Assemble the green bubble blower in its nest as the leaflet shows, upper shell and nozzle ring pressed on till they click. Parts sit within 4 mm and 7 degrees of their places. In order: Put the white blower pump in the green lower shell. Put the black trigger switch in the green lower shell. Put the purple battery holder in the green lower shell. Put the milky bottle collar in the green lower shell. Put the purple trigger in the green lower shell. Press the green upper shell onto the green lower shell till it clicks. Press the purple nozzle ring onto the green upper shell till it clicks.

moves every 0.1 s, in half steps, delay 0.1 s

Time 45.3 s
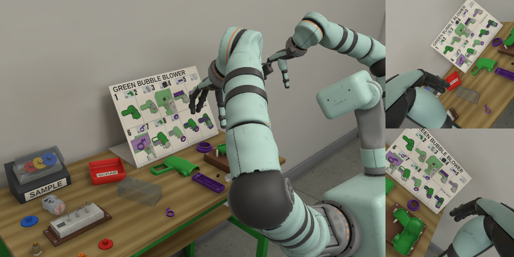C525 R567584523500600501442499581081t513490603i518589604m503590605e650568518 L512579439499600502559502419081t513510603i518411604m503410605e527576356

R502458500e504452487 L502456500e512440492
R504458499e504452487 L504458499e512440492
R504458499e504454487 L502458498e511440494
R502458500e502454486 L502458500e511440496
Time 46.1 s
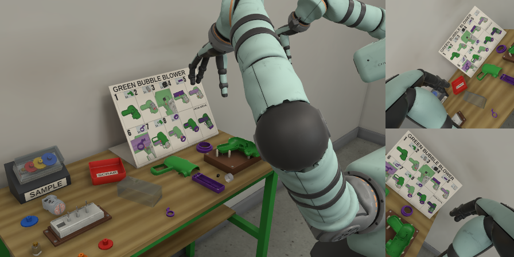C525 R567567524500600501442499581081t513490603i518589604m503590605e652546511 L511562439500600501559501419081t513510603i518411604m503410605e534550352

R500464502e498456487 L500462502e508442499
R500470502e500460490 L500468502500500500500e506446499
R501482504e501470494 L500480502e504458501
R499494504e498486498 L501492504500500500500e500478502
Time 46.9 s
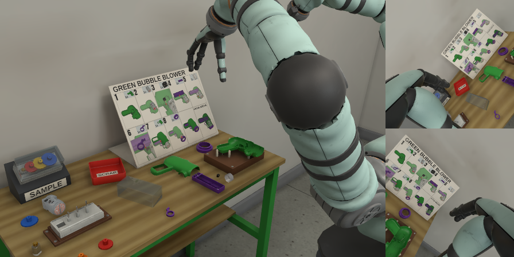C525 R566560525500600500442500581081t513490603i518589604m503590605e653535508 L510555441500600500559500419081t513510603i518411604m503410605e536534352

hold
B502505500
B506514500
B511524500
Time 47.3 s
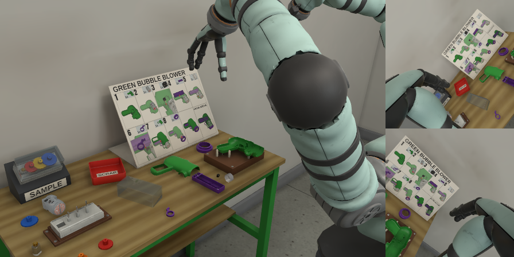C525 R566560525499600500442499581081t513490603i518589604m503590605e652534508 L510554440499600500559501419081t513510603i518411604m503410605e535535351

B515534501
B518543501
B521550501
R501494494500500500500 B524555501
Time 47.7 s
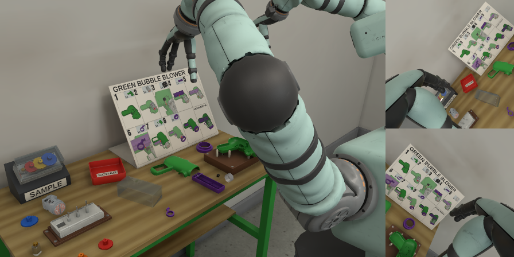C525 R547560521500600500442500581081t513490603i518589604m503590605e636535504 L491555436500600500559500419081t513510603i518411604m503410605e520535348

B526558501
B526560501
B525559501
B524556500
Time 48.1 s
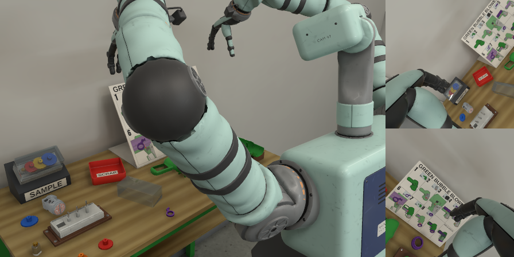C525 R519560515500600500441500581081t513490603i518589604m503590605e610535499 L464555430500600500559500419081t513510603i518411604m503410605e494535342

B523552500
B520545501
B516537501
B512528500
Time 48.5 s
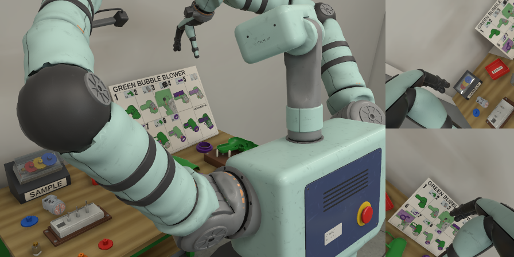C525 R495560509500600500441500581081t513490603i518589604m503590605e586534493 L440555424500600501559500419081t513510603i518411604m503410605e470534336

B508518500
hold
hold
L510494502
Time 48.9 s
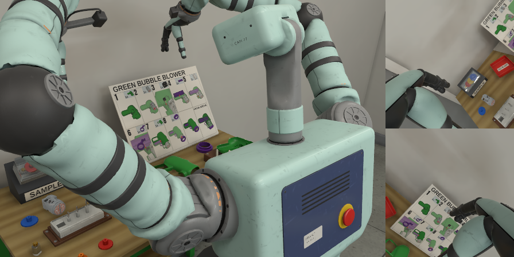C525 R489560508500600500441500581081t513490603i518589604m503590605e577534492 L434555423500600501559500419081t513510603i518411604m503410605e461534334

hold
hold
hold
hold
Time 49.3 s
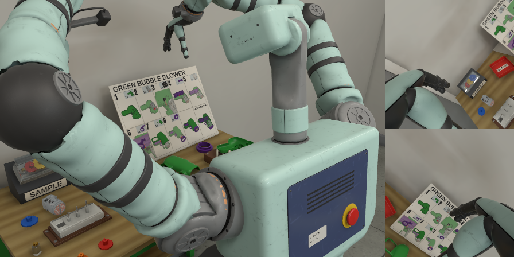C525 R490560508500600500441500581081t513490603i518589604m503590605e576534491 L434555423500600501559500419081t513510603i518411604m503410605e461535335

hold
hold
hold
L502490498t500498501i500502501m500503500
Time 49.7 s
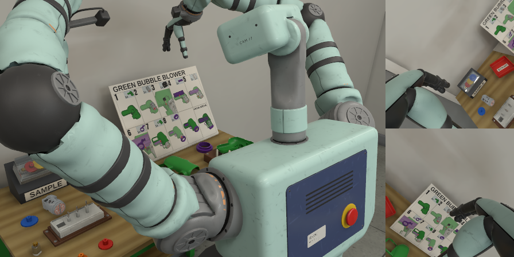C525 R490560508500600500441500581081t513490603i518589604m503590605e576534491 L434555423500600501559500419081t513510603i518411604m503410605e461535334

L502484498t500492501i500508501m500508500e495500507
L502486498t500489501i500511501m500512500
Lt500488500i500512500m500512500
Lt500488500i500511500m500512500
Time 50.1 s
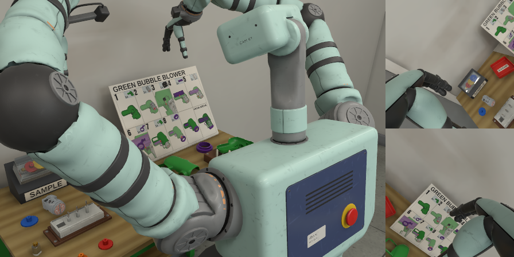C525 R489560508500600500441500581081t513490603i518589604m503590605e576535491 L434553423500600501559500419068t513501605i518421606m504420605e460535335

Lt500498500i500501500m500501500
Lt500488500i500507500m500505500
Lt500496500i500502500m500502500
L504496499t500496500i500504500m500505500
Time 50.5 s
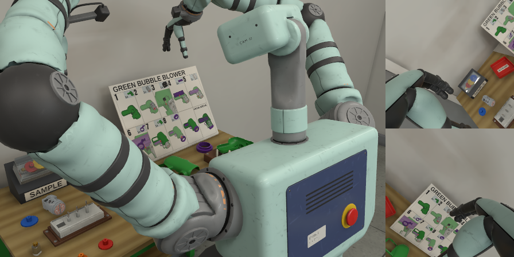C525 R490560508500600500441500581081t513490603i518589604m503590605e576534491 L434553423500600501559500419050t513491605i518429606m504427605e460535335

L505494497t500493499i500505499
Lt501479496i500514498m500507499
L504496499t500496500i500503500m500502500
Lt500507501i500496501
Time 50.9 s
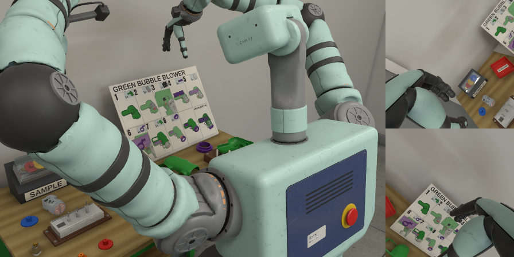C525 R490560508500600500441500581081t513490603i518589604m503590605e576534491 L434552423500600501559500419029t513478603i518439604m504433605e460535335

Li500493501
Lm500499500
L500496498
L491494492502502500500
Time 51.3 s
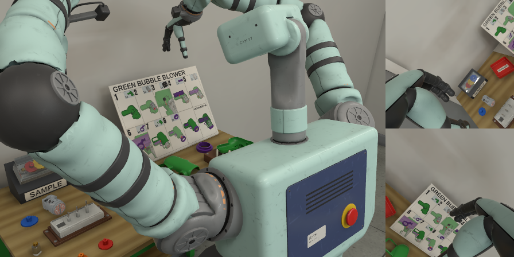C525 R490560508500600500441500581081t513490603i518589604m503590605e576534491 L434552423500600501559500419043t513488605i518432606m504432605e460534335

L474488483506506499500
L450484473510510500500
L425488465512514500500e452546484
L404500457514518500500e444562486
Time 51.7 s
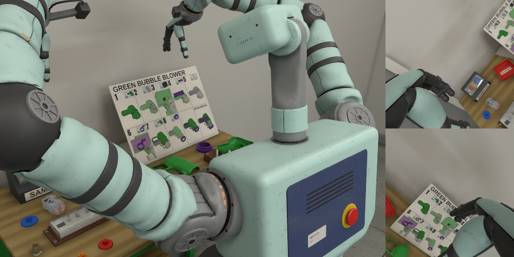C525 R490560508500600500441500581081t513490603i518589604m503590605e576534491 L426550419501600506554505416044t513489605i518432606m504432605e455539333

L388518454514522500500e432580492
L375544460514526500500e422594505
L372576476512530500500e419604522
L381610497508534501500e421612543
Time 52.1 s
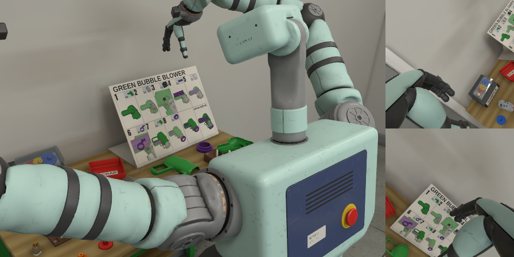C525 R489560508500600500441500581081t513490603i518589604m503590605e576535491 L400557411504598518538515409044t513489605i518432606m504432605e441557331

L396640526506540501500e427618567
L423660560502546502500e437614593
L454670591499552506500e450610611
L488666616499556508500e466594624
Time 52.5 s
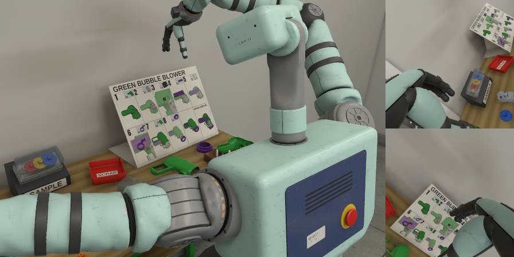C525 R489560508500600500441500581081t513490603i518589604m503590605e577535492 L379589419510598519507518402044t513489605i518432606m504432605e425581344

L520656627498560510500e483578631
L546636630498560512500e499562632
L564614623498558512500e513546626
L572592608500552512500e517534613
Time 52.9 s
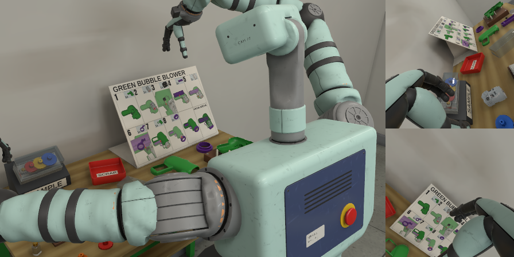C525 R489560508500600500441500581081t513490603i518589604m503590605e577534491 L384622446512598513462517409044t513489605i518432606m504432605e421599372

L570570589500546512500
L559550567500536510500
L545532544501524506500
L527512521501512504500
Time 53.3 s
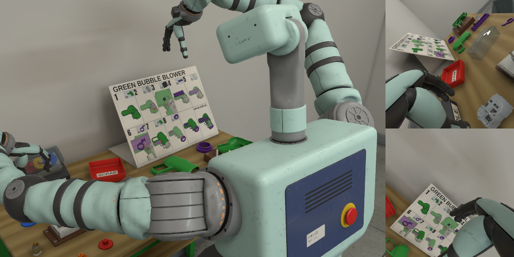C525 R490560508500600500441500581081t513490603i518589604m503590605e577534491 L397637464509599509435513425044t513489605i518432606m504432605e425605392

L511500504500504502500
L504498499
hold
hold
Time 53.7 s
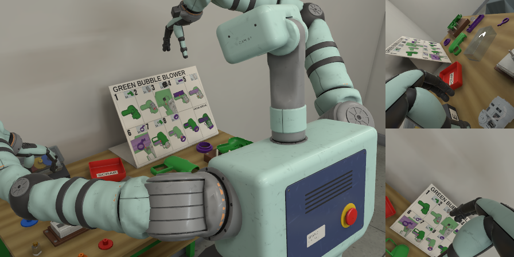C525 R490560508500600500441500581081t513490603i518589604m503590605e577534491 L399639466508599509432512428044t513489605i518432606m504432605e426605395

L504516499
L504534499
L502538498
L503530496
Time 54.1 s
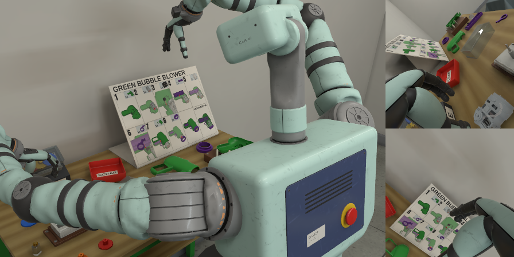C525 R490560508500600500441500581081t513490603i518589604m503590605e577534491 L399644466508599509432512428044t513489605i518432606m504432605e427607395

L504516499
hold
hold
hold
hold
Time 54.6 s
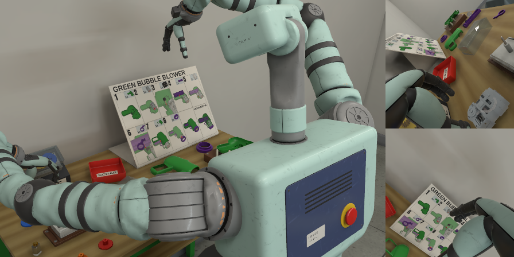C525 R490560508500600500441500581081t513490603i518589604m503590605e577534491 L399648466508599509432512428044t513489605i518432606m504432605e428609395

L514510488500494500500
L523524482500490500500
L519528485502492500500
L510528492
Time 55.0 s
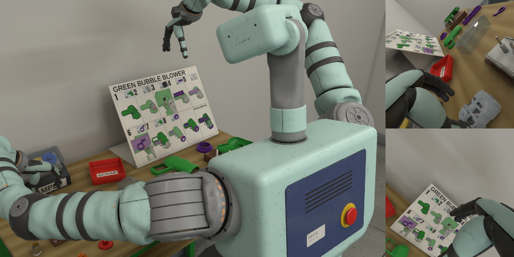C525 R490560508500600500441500581081t513490603i518589604m503590605e577534491 L401651464507599509435512425044t513489605i518432606m504432605e427614389

L507528497
L504526501
L502520500
L504514499
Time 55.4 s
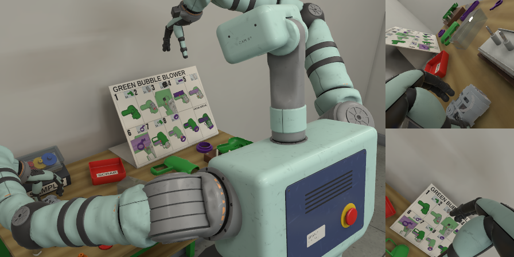C525 R490560508500600500441500581081t513490603i518589604m503590605e577534491 L402658464507599510436512424044t513489605i518432606m504432605e428618388

hold
hold
hold
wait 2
Lt500496500i500503500m500503500
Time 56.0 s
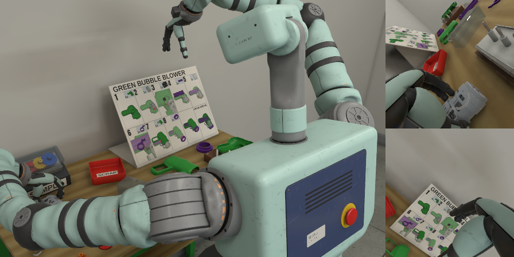C525 R490560508500600500441500581081t513490603i518589604m503590605e577534491 L402660464507599510436512424044t513489605i518432606m504432605e428619388

Lt500494500i500505500m500505500
Li500505500m500505500
Lt500495500i500506500m500505500
Lt499500500i500506500m499500500
Lt500495499i500503499m500502499
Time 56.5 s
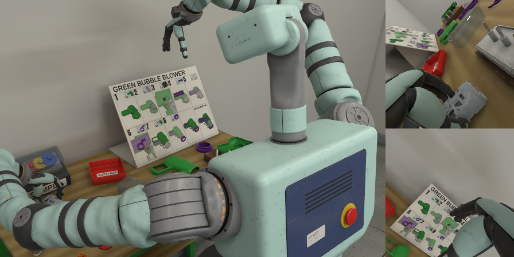C525 R490560508500600500441500581081t513490603i518589604m503590605e577534491 L402660464507599510436512424035t513485605i518437606m504436605e428619388

Lt501483496i500509498m500505499
Lt502472491i499515495m501509497
Lt503470490i499518495m500510497
Lt503470490i499519494m500512497
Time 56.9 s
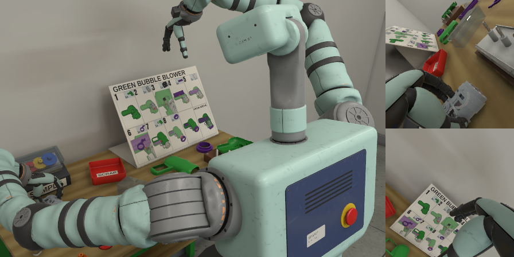C525 R490560508500600500441500581081t513490603i518589604m503590605e577534491 L402660464507599510436512424032t513483604i518439605m503437605e428619388

Lt503471490
hold
hold
L502488498
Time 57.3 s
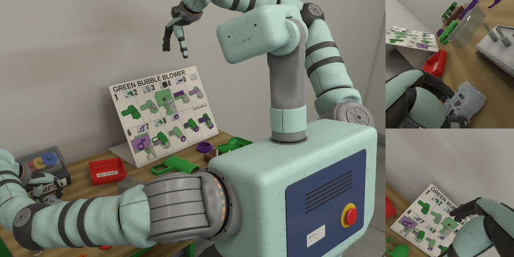C525 R490560508500600500441500581081t513490603i518589604m503590605e577534491 L402660464507599510436512424031t513482604i517439605m503437605e428619388

L502476498
L504462499
L504448499
L502430498
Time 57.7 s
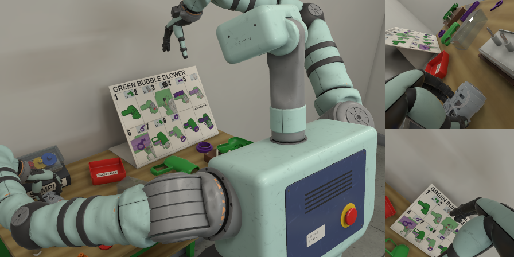C525 R489560508500600500441500581081t513490603i518589604m503590605e577534491 L402656464507599510436512424031t514482604i517439605m503437605e428617387

L504418499e487458502
L504426499e489460504
L504444499
L502470498t501471490
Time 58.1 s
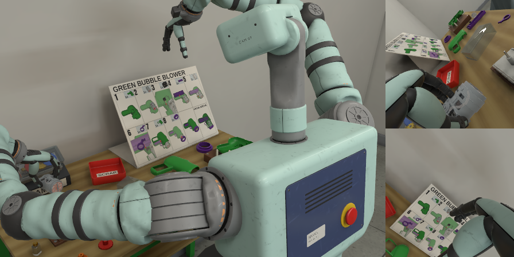C525 R490560508500600500441500581081t513490603i518589604m503590605e577534491 L402640464507599510436512424031t514482604i517439605m503437605e425610386

hold
hold
hold
L504496499
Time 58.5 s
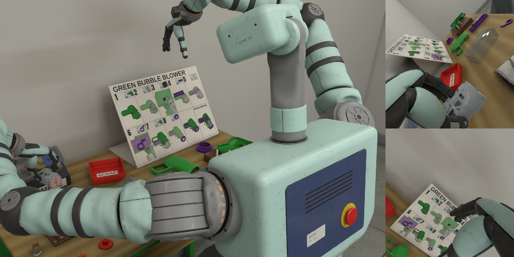C525 R489560508500600500441500581081t513490603i518589604m503590605e577534491 L401637464507599510436512424031t513482604i517439605m503437605e425608386

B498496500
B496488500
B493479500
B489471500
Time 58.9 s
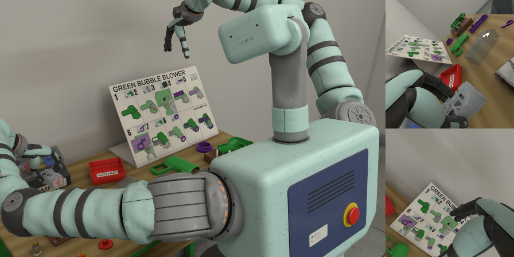C525 R492560508501600500441500581081t513490603i518589604m503590605e579534492 L404638464508599510436513424031t513482604i517439605m503437605e427608387

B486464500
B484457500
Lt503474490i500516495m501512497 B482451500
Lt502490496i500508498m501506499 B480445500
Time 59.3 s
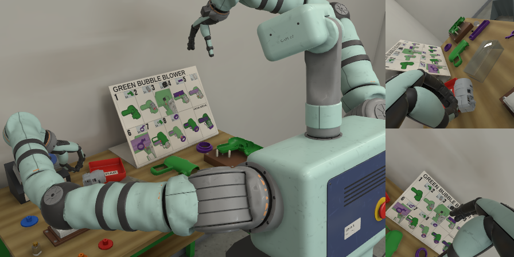C525 R511560514500600500441500581081t513490603i518589604m503590605e596534497 L423637469507599510436512424000t513460598i517453601m503448603e443608391

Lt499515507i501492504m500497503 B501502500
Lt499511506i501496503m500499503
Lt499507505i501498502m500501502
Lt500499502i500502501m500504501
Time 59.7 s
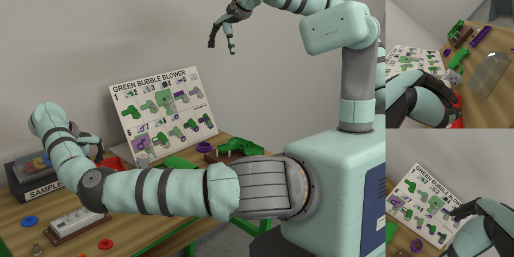C525 R517560515499600500442500581081t513490603i518589604m503590605e599534497 L429636471506599510435512425008t513469603i518448605m504448605e449608393

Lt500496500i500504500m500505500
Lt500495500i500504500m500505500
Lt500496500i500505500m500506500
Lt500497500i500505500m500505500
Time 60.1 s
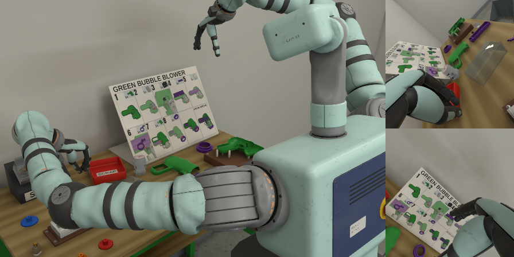C525 R515559515499600500441499581081t513490603i518589604m503590605e602534498 L426636471506599510435511424000t513465605i518453605m504454605e447608392

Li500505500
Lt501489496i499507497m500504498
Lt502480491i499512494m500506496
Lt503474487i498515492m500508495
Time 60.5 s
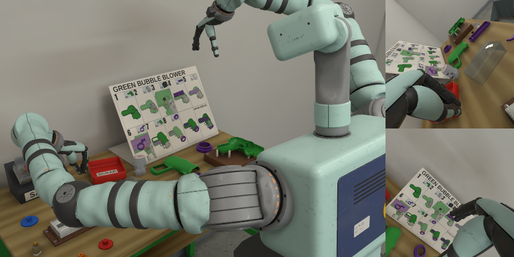C525 R511560514501600500441500581081t513490603i518589604m503590605e600534498 L424638470508599510436513424000t512463604i518457605m504458605e448608393

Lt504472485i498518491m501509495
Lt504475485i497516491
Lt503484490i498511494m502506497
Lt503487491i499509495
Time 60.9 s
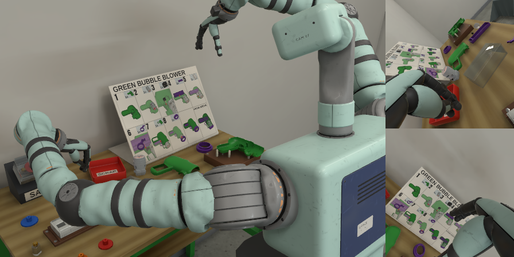C525 R514560515500600500441500581081t513490603i518589604m503590605e600534498 L426637470507599510436512424000t511452600i518462603m503461604e448608393

Lt503488492i500509497
L518496513499492508500t501495495i502502500m500500499
R508496499 L541496535497480518500t499516502i504485506m499487502
L557498555495468528500t498534504i504466507m498470504
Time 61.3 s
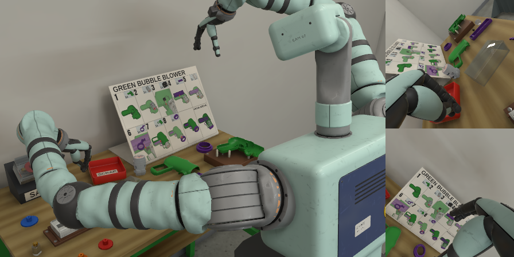C525 R513560514500600500441500581081t513490603i518589604m503590605e600534498 L427638473503600509439509421000t512453599i517464602m503460604e448608392

L567498569494462533500t497540504i505466505m498466503
L574498578496458536500t498538504i503471502m500474502
L575498582495458538500t500519500i500486499m501488499
L577500580495458538500t502508500i498489498m501496499
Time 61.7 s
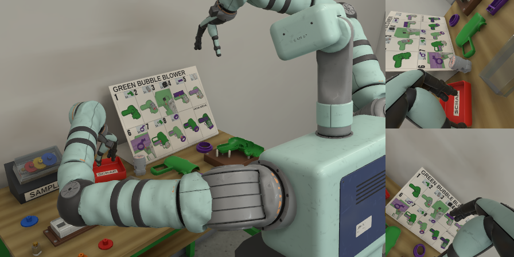C525 R513560514500600500441500581081t513490603i518589604m503590605e600534498 L440638488476597501464492407049t509491603i522432609m502427607e449609395

L575500580495458538500i498493498
L575498582495458540500i499496498
L575498582495458540500i499497498
L572500577497458538500t501500500i499497498
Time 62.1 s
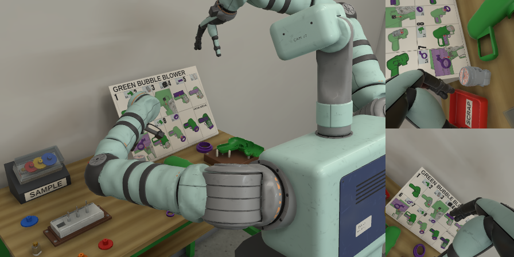C525 R513560515500600500441500581081t513490603i518589604m503590605e600534498 L455639505452586484499482402058t511496603i519426608m503425606e457606415

L567502573498462536500t501500501i499497498
L548514549497474526500i500497498m501500499
L525526521500488514500t501500501i500496497
L506522501
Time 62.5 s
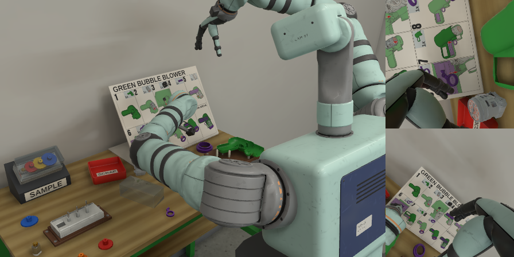C525 R514560515500600500441500581081t513490603i518589604m503590605e600534498 L466642518440574469526481405058t512496604i518425608m503425605e477604437

L499508496i500501498
L499500496
hold
hold
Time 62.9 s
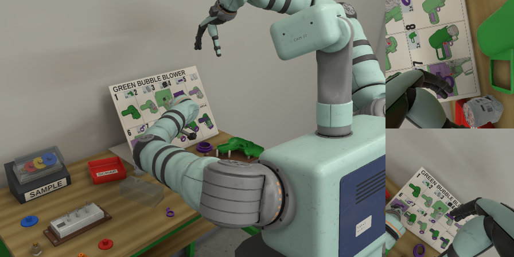C525 R513560515500600500441500581081t513490603i518589604m503590605e600534498 L466644518440574469526482405058t512496604i518426605m504425605e479605438

L497510495498498500500
L491528492498494502500
L488534490498494502500
L486530489
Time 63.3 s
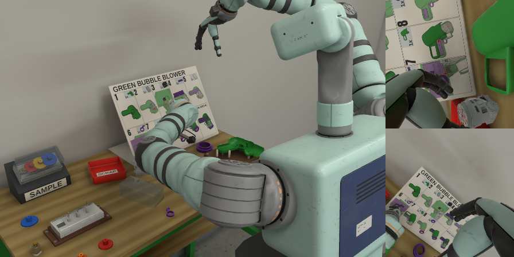C525 R513560515500600500441500581081t513490603i518589604m503590605e600534498 L465649517440573467529481406058t512496604i518426605m504425605e480607438

L484524487
L484520487500500500500
L486516487
L490510490
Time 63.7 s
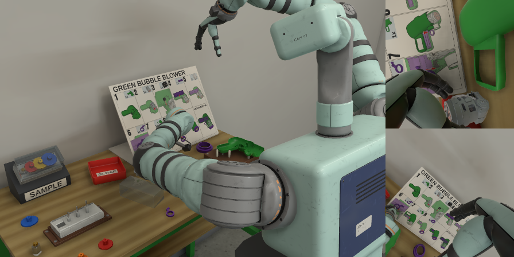C525 R513560515500600500441500581081t513490603i518589604m503590605e600534498 L461654515440573466530481407058t512496604i518426605m504425605e479610437

L493506493
hold
hold
Lt500499500i500503500m500501500
Lt500495500i500506500m500505500
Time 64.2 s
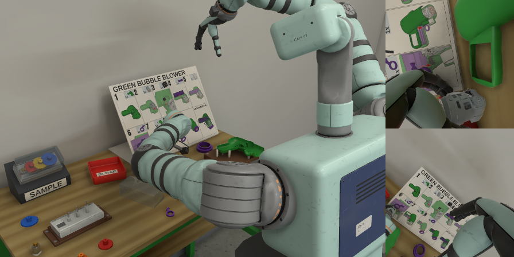C525 R513560515500600500441500581081t513490603i518589604m503590605e600534498 L460656515440572466530481407058t512496604i518426605m504425605e478611436

Li500507500
Lt500495500i500506500m500505500
Lt500495500i500505500m500505500
Li500505500m500505500
